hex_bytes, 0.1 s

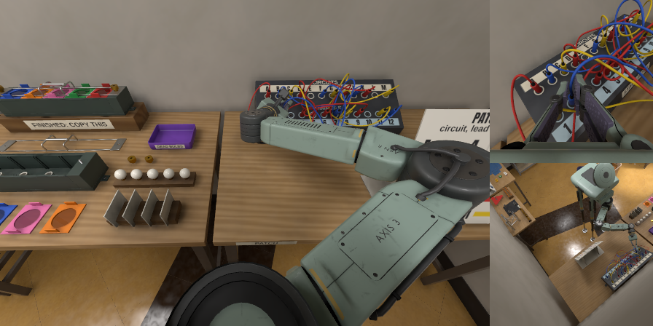R 140 348 607, 48 24 84, 76 36 -54, 10. Base. Head -2 47. Camera 1311, 0 73 68, 100 0 0

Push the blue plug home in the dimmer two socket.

7CE806827800800800EB0800800800800800
